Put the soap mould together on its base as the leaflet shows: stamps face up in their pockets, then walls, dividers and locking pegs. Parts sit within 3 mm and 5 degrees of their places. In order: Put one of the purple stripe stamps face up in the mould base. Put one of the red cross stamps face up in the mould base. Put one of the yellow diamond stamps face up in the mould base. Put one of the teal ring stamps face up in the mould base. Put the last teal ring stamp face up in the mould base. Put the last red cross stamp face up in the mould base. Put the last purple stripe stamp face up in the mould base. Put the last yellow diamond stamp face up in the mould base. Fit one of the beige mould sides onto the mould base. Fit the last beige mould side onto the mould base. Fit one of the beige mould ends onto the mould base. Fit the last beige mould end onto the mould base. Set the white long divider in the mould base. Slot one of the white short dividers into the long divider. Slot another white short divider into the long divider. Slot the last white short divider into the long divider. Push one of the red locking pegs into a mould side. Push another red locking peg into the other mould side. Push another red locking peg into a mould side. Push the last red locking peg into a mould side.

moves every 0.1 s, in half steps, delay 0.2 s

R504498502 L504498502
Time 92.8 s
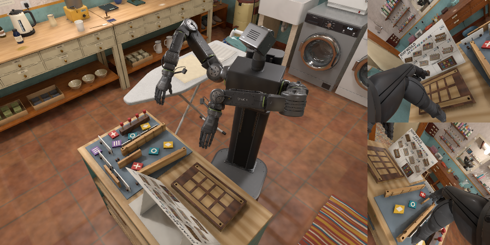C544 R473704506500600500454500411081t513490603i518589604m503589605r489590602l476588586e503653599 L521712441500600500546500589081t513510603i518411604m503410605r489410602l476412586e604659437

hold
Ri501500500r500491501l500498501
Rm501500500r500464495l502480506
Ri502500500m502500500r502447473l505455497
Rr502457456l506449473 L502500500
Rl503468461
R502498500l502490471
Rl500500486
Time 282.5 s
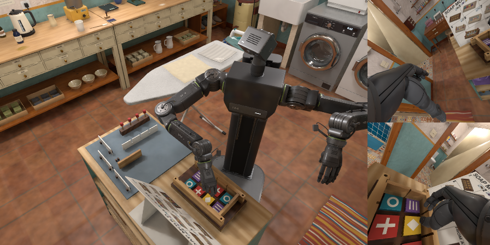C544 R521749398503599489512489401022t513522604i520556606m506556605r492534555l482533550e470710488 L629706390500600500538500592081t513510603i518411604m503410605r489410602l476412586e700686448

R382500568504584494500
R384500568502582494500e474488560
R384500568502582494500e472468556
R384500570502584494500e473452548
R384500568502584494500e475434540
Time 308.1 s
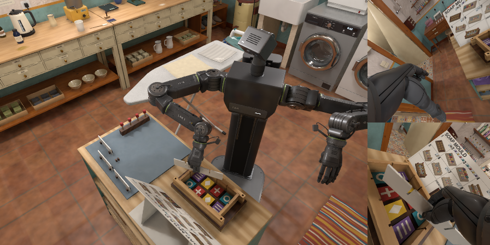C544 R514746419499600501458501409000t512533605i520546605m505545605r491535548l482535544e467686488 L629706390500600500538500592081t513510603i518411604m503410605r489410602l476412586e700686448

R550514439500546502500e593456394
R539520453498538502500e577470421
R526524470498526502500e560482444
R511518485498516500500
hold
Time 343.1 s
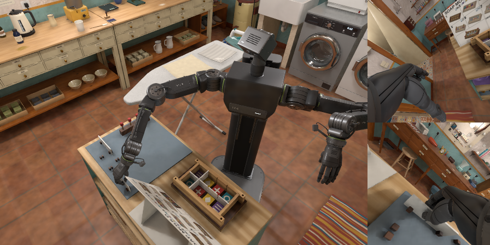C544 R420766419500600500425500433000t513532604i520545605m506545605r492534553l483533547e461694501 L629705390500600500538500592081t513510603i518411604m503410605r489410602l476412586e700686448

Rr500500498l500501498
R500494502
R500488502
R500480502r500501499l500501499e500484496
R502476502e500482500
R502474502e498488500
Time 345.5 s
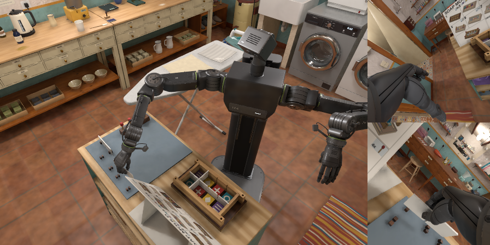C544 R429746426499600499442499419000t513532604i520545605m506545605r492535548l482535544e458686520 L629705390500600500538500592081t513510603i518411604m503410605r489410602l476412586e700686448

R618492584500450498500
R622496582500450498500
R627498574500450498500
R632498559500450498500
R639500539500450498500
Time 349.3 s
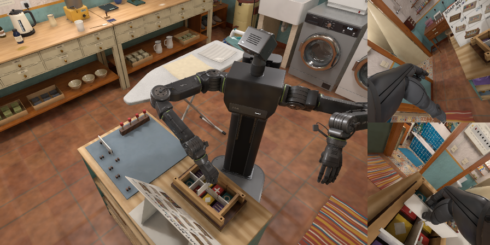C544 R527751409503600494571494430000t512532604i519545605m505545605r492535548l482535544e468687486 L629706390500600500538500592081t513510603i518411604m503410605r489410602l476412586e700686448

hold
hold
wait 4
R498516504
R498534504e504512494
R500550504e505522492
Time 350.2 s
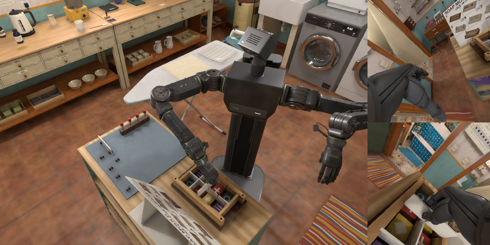C544 R527752409503600494571494430000t512532604i519545605m505545605r492535548l482535544e468688486 L629706390500600500538500592081t513510603i518411604m503410605r489410602l476412586e700686448

R500552502e505522492
R500546502e505522492
R498536502e505514492
Re502510498
R500510504
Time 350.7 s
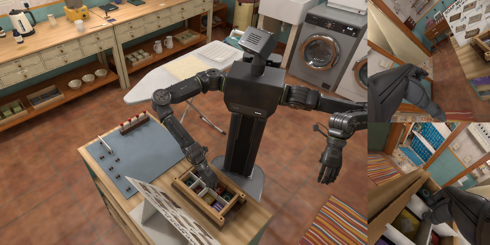C544 R527761409503600494571494430000t512532604i519545605m505545605r492535548l482535544e469692484 L629706390500600500538500592081t513510603i518411604m503410605r489410602l476412586e700686448

hold
hold
hold
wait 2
Rt500504499i500499500m500498499
R500500502t500501500i500500501m500499500
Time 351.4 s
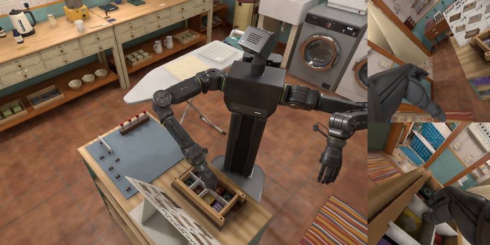C544 R527763409503600494571494430000t512532604i519545605m505545605r492535548l482535544e469692484 L629706390500600500538500592081t513510603i518411604m503410605r489410602l476412586e700686448

Rt500499500i500501500m500501500
R498494502t500498500i500502499m500502500
R496462502t500498500i500503500m500503500
R488428507t500501500i500499500m500499500
R457420523t500496500i500504500m500505500r500500502l500500501
R421436541i500505500m500506500
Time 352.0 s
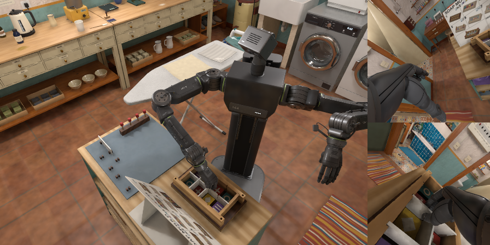C544 R526758409503600494571494430005t512530605i520548606m505547606r492535548l482535544e468690485 L629706390500600500538500592081t513510603i518411604m503410605r489410602l476412586e700686448

R389460555i500506500r500497503l500498504e454494597
R372478563t501498500m500503500r500498503e459502605
R366490565r500499503l500500503e465508607
R364496567r500500502l500500502e473510604
R366498567r500500502
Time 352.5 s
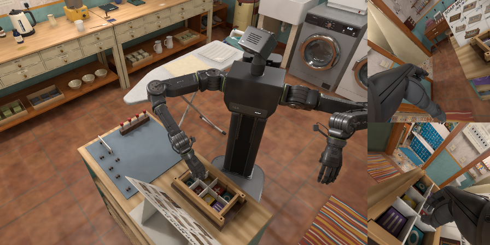C544 R507750419503600493571494430015t513526605i520553606m505553606r492533552l482533548e461688503 L629706390500600500538500592081t513510603i518411604m503410605r489410602l476412586e700686448

R366500567r500500502l501499502
R364500567
R366500565502502500500
R372500563502510500500
R382500558502522500500
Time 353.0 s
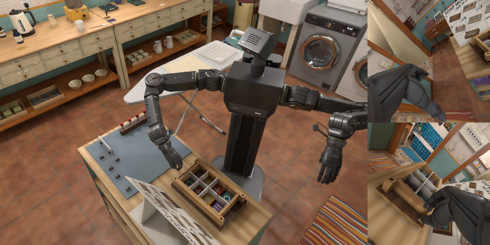C544 R480750432503600494571494430015t513526605i520553606m505553606r492533555l482532550e458691521 L629705390500600500538500592081t513510603i518411604m503410605r489410602l476412586e700686448

R391500553502534502500
R401498551502542502500
R405498548502548502500
R407500546502550502500
R407500546502550502500
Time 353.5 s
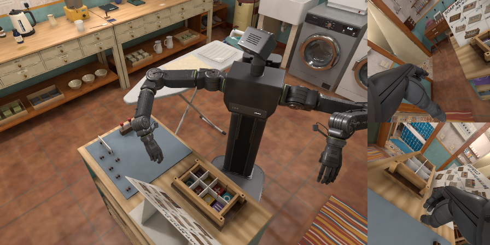C544 R458749443502600494554494416015t513526605i520553606m505553606r492533555l482532550e459691534 L629705390500600500538500592081t513510603i518411604m503410605r489410602l476412586e700686448

R407500546502550502500
R409498546502550500500
R409498544502550500500
R409498544502550500500
R409498546502550502500
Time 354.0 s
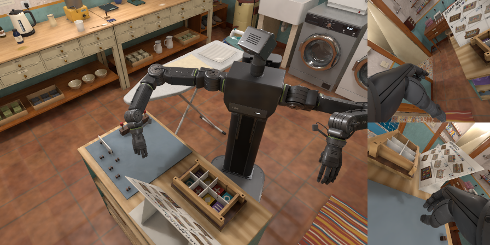C544 R440750452500600496523496403015t513526605i520553606m505553606r492533555l482532550e460691542 L629705390500600500538500592081t513510603i518411604m503410605r489410602l476412586e700686448

R409498546502550502500
R409498546502550500500
R409498546502550500500
R409498544502550500500
R407498544502552500500
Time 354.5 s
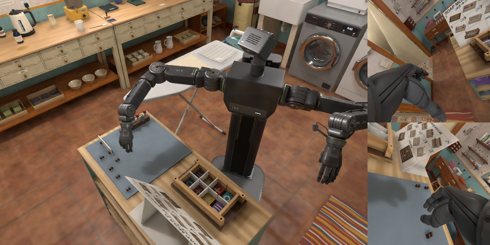C544 R422750461499600497488497401015t513526605i520553606m505553606r492533555l482532550e461690546 L629705390500600500538500592081t513510603i518411604m503410605r489410602l476412586e700686448

R407500544502552500500
R409500546502552500500
R409502546502550502500
R409504544502550502500
R411508544502550500500
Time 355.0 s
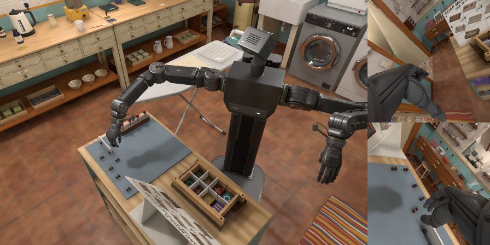C544 R403750470500600499455499411015t513526605i520553606m505553606r492533555l482532550e461691545 L629705390500600500538500592081t513510603i518411604m503410605r489410602l476412586e700686448

R416516540502548500500
R426522535502542500500e489502463
R446528526500534502500e492502466
R467528516500524502500
R485522509
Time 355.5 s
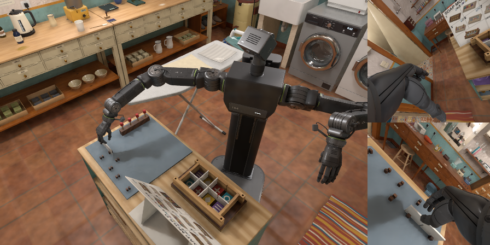C544 R387753478501600500430500429015t513526605i520553606m505553606r492533555l482532550e460691539 L629705390500600500538500592081t513510603i518411604m503410605r489410602l476412586e700686448

hold
R500504502
hold
hold
hold
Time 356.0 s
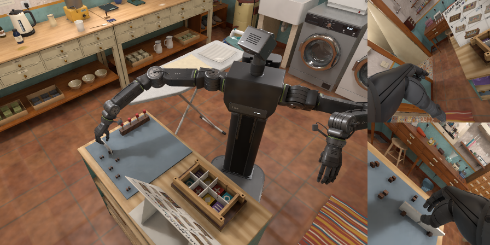C544 R385756479500600500426500433015t513526605i520553606m505553606r492533555l482532550e459692537 L629705390500600500538500592081t513510603i518411604m503410605r489410602l476412586e700686448

hold
hold
hold
R504498500
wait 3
R502516502
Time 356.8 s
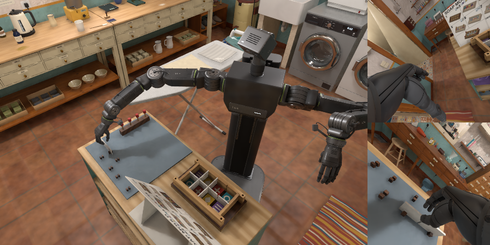C544 R385757479500600500426500433015t513526605i520553606m505553606r492533555l482532550e459692537 L629705390500600500538500592081t513510603i518411604m503410605r489410602l476412586e700686448

R502534502
R502544502
R502542500
R502536500500502500500
R502528502
hold
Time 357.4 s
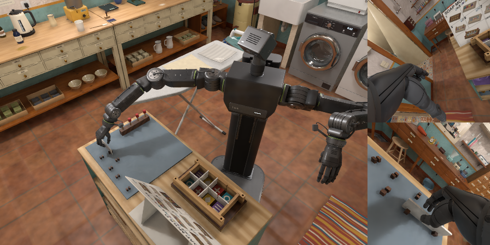C544 R385763479500600500426500433015t513526605i520553606m505553606r492533555l482532550e459694535 L629705390500600500538500592081t513510603i518411604m503410605r489410602l476412586e700686448

R502508502
hold
Rt500503500i500496500m500496500
Rt500506500i500494500m500494500
Ri500494500m500494500
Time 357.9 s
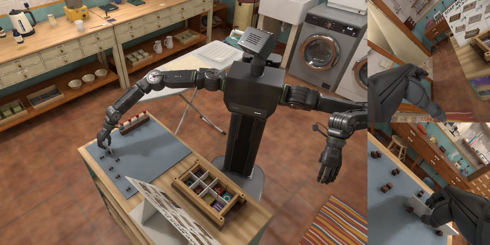C544 R385766479500600500425500434015t513526605i520553606m505553606r492533555l482532550e459695534 L629705390500600500538500592081t513510603i518411604m503410605r489410602l476412586e700686448

Rt500505500i500493500m500494500
Rt500505500i500493500m500494500
Rm500495499
Rt500506498i499497498m500498498l500501499
Rt501510496i499497498m500497497r500500498l500500498
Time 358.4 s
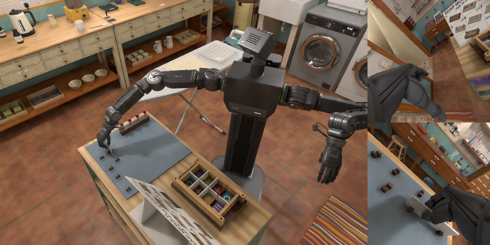C544 R385766478500600500425500434001t513531605i520545606m505545607r492533555l482532550e459695534 L629705390500600500538500592081t513510603i518411604m503410605r489410602l476412586e700686448

Ri499498499
Rt501509497i500498499m499498499r500500497l500500498
Ri500498499l501500498
hold
Rm500498499r500500498l500500498
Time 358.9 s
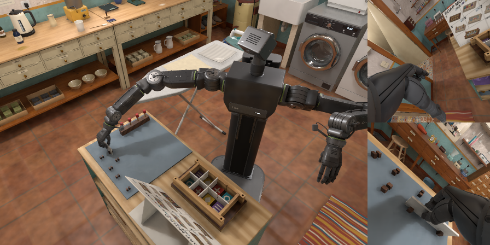C544 R385766478500600500425500434000t513531605i520543606m505544605r492533552l483533547e459695534 L629705390500600500538500592081t513510603i518411604m503410605r489410602l476412586e700686448

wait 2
R502492502t501509497i499498499r499501498l500501499
R502486502
R502480502
R502474502
R502474502r500501499l500501499
R502476500
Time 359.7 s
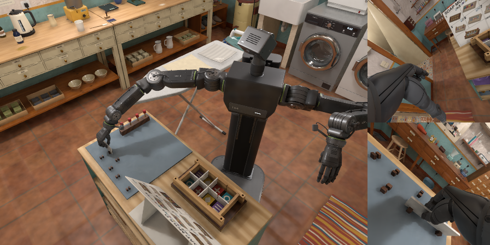C544 R385765479500600500425500434000t513531605i520543606m505544605r491534549l482534545e459694535 L629705390500600500538500592081t513510603i518411604m503410605r489410602l476412586e700686448

R502482500
hold
hold
R502496502
hold
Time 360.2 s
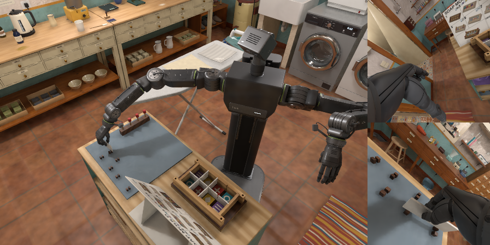C544 R385761478500600500425500434000t512531605i520543606m505545605r492535548l482535544e459693536 L629705390500600500538500592081t513510603i518411604m503410605r489410602l476412586e700686448

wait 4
R506464500500494500500
R516432495500486500500
R541406481500478500500
R570404467500472500500
R597420453500468500500
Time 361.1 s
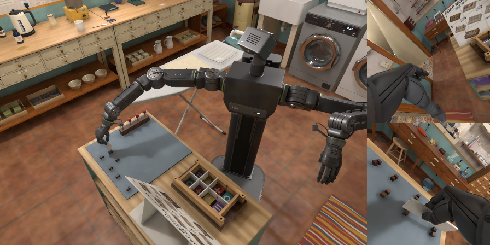C544 R386755478500600500428500431000t512531605i520543606m505545605r492535548l482535544e460691539 L629705390500600500538500592081t513510603i518411604m503410605r489410602l476412586e700686448

R617442444500464500500
R628466437498464498500
R634480435498462498500
R638490433498462498500
R640496433500462498500t503510497i500500499r500501500
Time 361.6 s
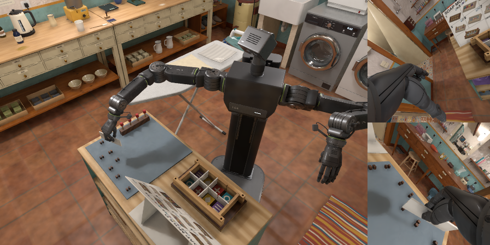C544 R406743468500600500445500417000t512531605i520543606m505545605r492535548l482535544e462689547 L629705390500600500538500592081t513510603i518411604m503410605r489410602l476412586e700686448

R640500433500464498500
R640500433500464496500
R640500433500464496500
R640500433500462496500
R640500433500462498500
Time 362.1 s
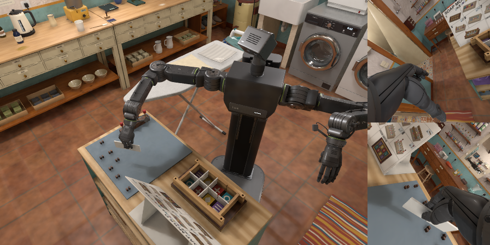C544 R432742454500600500467500406000t513531605i520543606m505545605r492536548l482535544e461689546 L629705390500600500538500592081t513510603i518411604m503410605r489410602l476412586e700686448

R638498433500462498500e488494447 Le500500500
R638498433498464498500
R638498433498464498500
R638500435500464498500
R636500435500464498500
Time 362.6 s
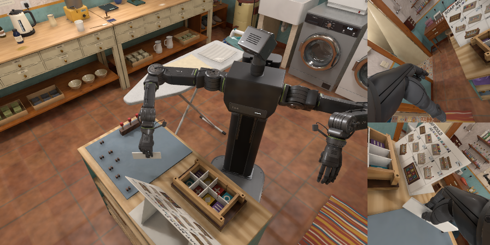C544 R459742439501600500492500400000t513532605i520543606m505545605r492536548l482535544e459689536 L629705390500600500538500592081t513510603i518411604m503410605r489410602l476412586e700686448

R636500435500464498500
R636498435500464498500e503492398 Le500500500
R636498435500464498500e509488391
R636498435498464498500
R636498435498464498500
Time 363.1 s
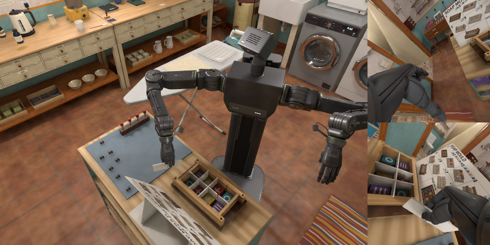C544 R486742426502600500517500401000t513532605i520543606m505545605r492536548l482535544e458688517 L629705390500600500538500592081t513510603i518411604m503410605r489410602l476412586e700686448

R636498435498464498500
R636498435500464498500
R634500435500464498500e550500378
R628504437500466498500
R620506440498468498500
